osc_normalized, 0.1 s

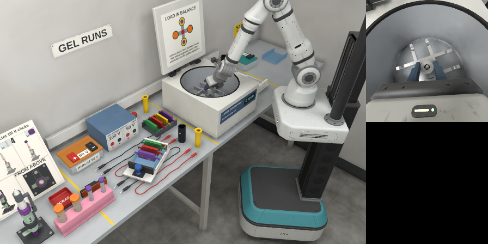R 507 -90 147, 35 -48 -80, -80 -60 2, 35. Base. Camera 521 1404 1117, 7 -77 -63, -100 -9 0

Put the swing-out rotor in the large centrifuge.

[0.000, 0.000, 0.000, 0.000, 0.000, 0.000, 0.15, 0.000, 0.000, 0.000]
